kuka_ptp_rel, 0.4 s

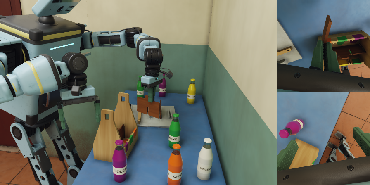R joints 91 58 -69 120 -98 103 -79, 417 -289 294, 9 -8 -99, -67 -74 0, 110. L joints 111 18 -102 76 99 -82 41, 544 93 259, 0 0 -100, -25 -97 0, 4. Torso joints 492. Base. Camera 902 -921 697, -36 86 -35, 92 39 1

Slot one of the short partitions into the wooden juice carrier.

R: PTP_REL {A1 -0.18, A2 0.04, A3 -0.10, A4 -0.07, A5 -0.08, A6 -0.14, A7 -0.09}
L: PTP_REL {A1 -1.36, A2 -0.13, A3 -2.93, A4 16.29, A5 -4.36, A6 5.45, A7 30.43}
L: GRIP(0.0)
